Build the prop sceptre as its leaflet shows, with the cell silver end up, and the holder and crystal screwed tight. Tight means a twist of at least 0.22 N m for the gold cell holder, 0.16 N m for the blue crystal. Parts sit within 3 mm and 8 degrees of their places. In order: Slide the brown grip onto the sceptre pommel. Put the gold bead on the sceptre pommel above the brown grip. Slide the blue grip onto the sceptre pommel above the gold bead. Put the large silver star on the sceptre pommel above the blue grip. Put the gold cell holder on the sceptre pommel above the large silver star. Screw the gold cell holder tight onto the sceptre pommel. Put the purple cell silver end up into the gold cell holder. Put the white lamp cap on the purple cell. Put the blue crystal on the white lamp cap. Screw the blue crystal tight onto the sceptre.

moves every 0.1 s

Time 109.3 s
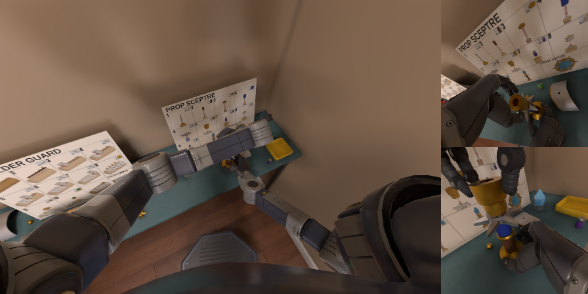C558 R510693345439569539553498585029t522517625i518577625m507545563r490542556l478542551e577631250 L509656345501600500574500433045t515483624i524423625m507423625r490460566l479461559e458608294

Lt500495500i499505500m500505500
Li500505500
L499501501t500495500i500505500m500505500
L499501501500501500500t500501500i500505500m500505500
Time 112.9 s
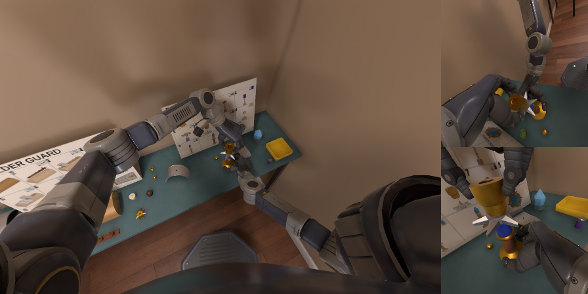C558 R510693344439569539552498585029t522517625i518577625m507545563r490542556l478542551e577631249 L509657345499600500403499526040t514482624i524427625m506427626r490457556l478458551e434595302

L500499500500455500500t501503500i500496500r500501502l501502503
L501499499500456500500t500501500m500497500r500502506l501503504
L501500499500458500500r500501504l501501505e481519481
L501500499500458499500e492527478
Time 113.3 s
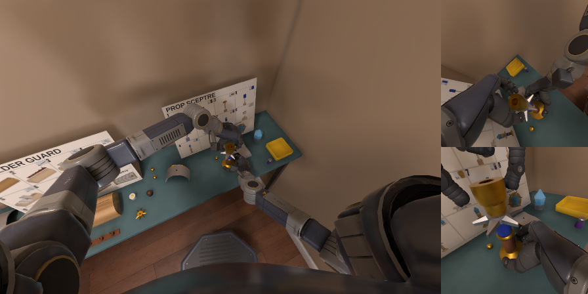C558 R511693344439569539553498585029t522517625i518577625m507545563r490542556l478542551e577631249 L509656345499600500407499462046t515484624i524423625m506423626r490459561l479461556e421601295

L501500500500458500500r500500502l501501502
L500500501500457500500l500500502
L500500501500456500500r500500502l500500502
L500501501500454501500r500500502
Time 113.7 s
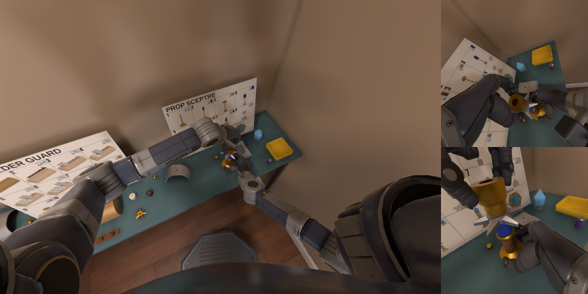C558 R511693344439569539553498585028t522517625i518577625m507545563r490542556l478542551e577631250 L510656345501600500442500419046t515484625i524423625m506423626r490459563l478461558e424611288

L499501501500451501500r500500502l500500501
L499501500500449501500r500500502
L499502500499449501500e543500509
L499502500499449502500
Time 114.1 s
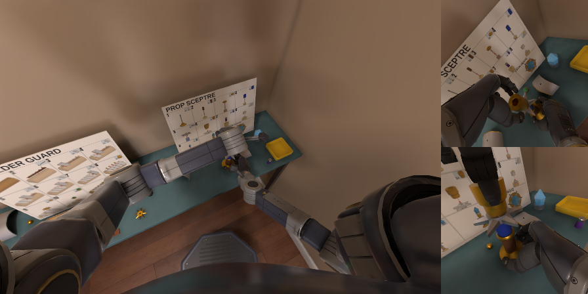C558 R510693345439569539553498585028t522517625i518577625m507545563r490542556l478542551e577631250 L509656345502600500522500402046t515484625i524423625m506423626r490459566l478461559e439615289

L498501500499450502500
L499501499499458501500
L499501499499468501500
L499500499499481501500
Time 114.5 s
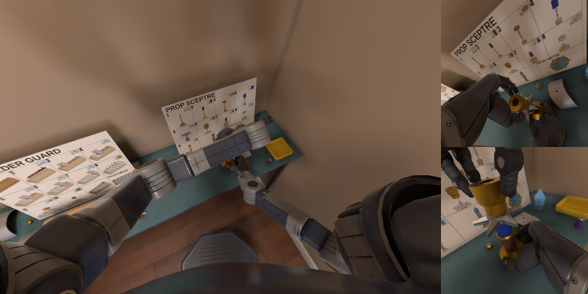C558 R510693344439569539552498585029t522517625i518577625m507545563r490542556l478542551e577631249 L509656345501600500571499429046t515484625i524423625m506423626r490459566l478461559e456611291

hold
hold
hold
L499501500t500496500i500503500m500504500
Lt500495500i500505500m500506500e498497502
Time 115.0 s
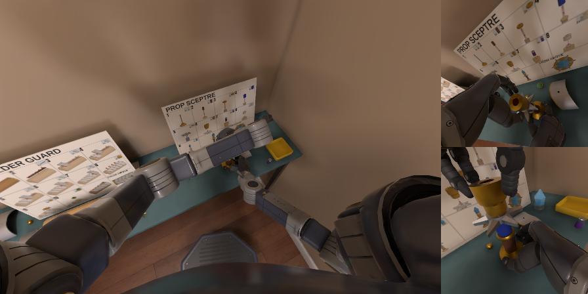C558 R510693344439569539553498585028t522517625i518577625m507545563r490542556l478542551e577631249 L509656345501600500573499431046t515484625i524423625m506423626r490459566l478461559e458611291

L499501501500501500500t500495500i500505500m500506500
Lt500495500i500505500m500506500
L499501500500502500500t501500500i500505500m500506500
L499500500500504500500i500505500m500506500
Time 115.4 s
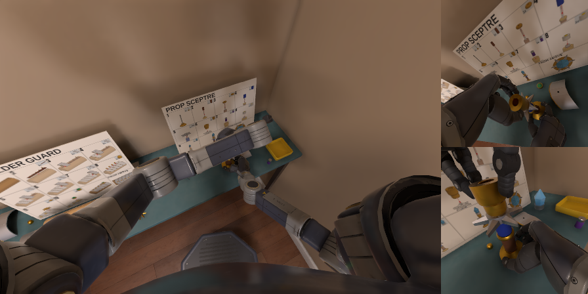C558 R510693344439569539553498585029t522517625i518577625m507545563r490542556l478542551e577631249 L509656345501600500571499430035t515480625i524430625m506431626r490459566l478461559e457610292

L500500500500509500500t500495499i499501500m500502499
L501501500500517500500t500487498i499502499m500503498r500500498l501500498
L501501500500531500500t500482496i499505498m500505497r500500497
L500500500500544500500i500507498m500506497l501499497e458510493
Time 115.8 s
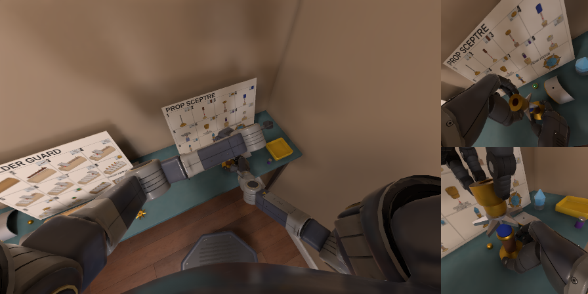C558 R510693344439569539553498585028t522517625i518577625m507545563r490542556l478542551e577631249 L509656345500600499549499413033t515478624i523430625m506431626r490459564l479461558e450613291

L499500500500549500500i499508499m500508498r500500497
L500500500500550499500r500500497l501500498e455504491
L500500500500550499500t500486497l500500498
L500500500500550499500i499508498m500508497r500500497l500500498e463492497
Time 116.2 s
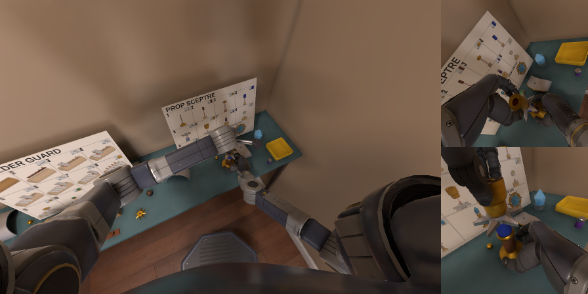C558 R511693344439569539553498585028t522517625i518577625m507545563r490542556l478542551e577631249 L509656345500600500477500403033t515478624i523430626m506431626r490460561l479460555e431615287

L501500500500548499500
L500501500500546499500r500499497l500499498
L500501499499544500500
L500501499499543500500
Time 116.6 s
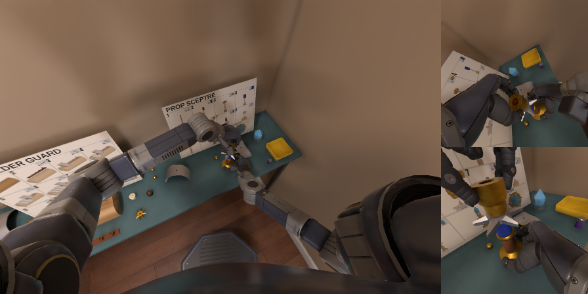C558 R511693344439569539553498585029t522517625i518577625m507545563r490542556l478542551e577631249 L509656345500600500419500441033t515478624i523430625m506431626r490459558l478459553e422607290

L500501500499542500500t500486497r500499498l500499498
L499500500500542500500
L499500499500544500500
L499501500499547500500
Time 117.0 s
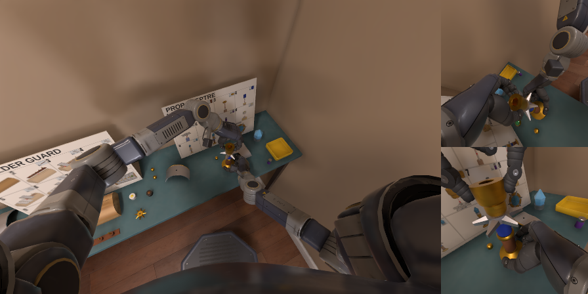C558 R510693344439569539553498585029t522517625i518577625m507545563r490542556l478542551e577631249 L509657345499600500400499492033t515478624i523430625m506431625r490458556l478458551e427602297

L499501500499548500500
L500500499500540499500
L500500499500529500500e533482513
L499500499500516500500
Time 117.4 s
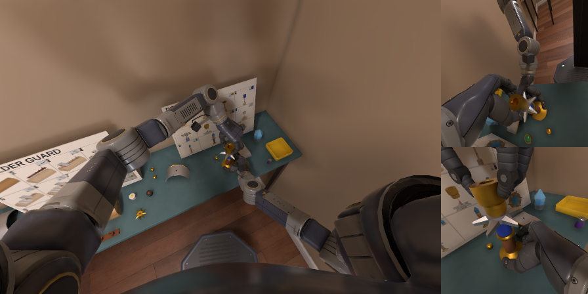C558 R510693344439569539553498585029t522517625i518577625m507545563r490542556l478542551e577631249 L509657345501600500415500552033t515478624i523430625m506431625r490458556l478458551e443594304

hold
hold
Lt500486497r500499500
Lt500493499i500504499m500504499
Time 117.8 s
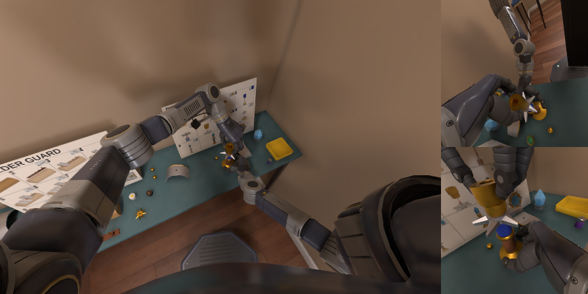C558 R510693344439569539553498585029t522517625i518577625m507545563r490542556l478542551e577631249 L509656344500600500420500560033t514478624i523430625m506431625r490458556l478458551e444593304

L500500500499498500500t501500500i500499500m500499500r500501500
L500500500499491500500t500502500i500498500m500498500r500501500
L499500500500482500500t500503500i500497500m500497500
L499500500500468500500t500503500i500496500m500496500
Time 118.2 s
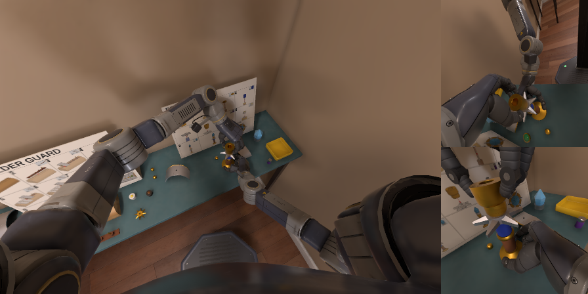C558 R510693344439569539552498585029t522517625i518577625m507545563r490542556l478542551e577631249 L509656344500600500410500543039t514481624i524427625m506428626r490458556l478458551e440595303

L499500500500457500500t501504500i500495500m500494500r500501502l500501502e457519481
L500500500500453500500t501502500r500501506l500501503
L501500499500453500500l501502506e472520477
L501499500500455500500l500500504
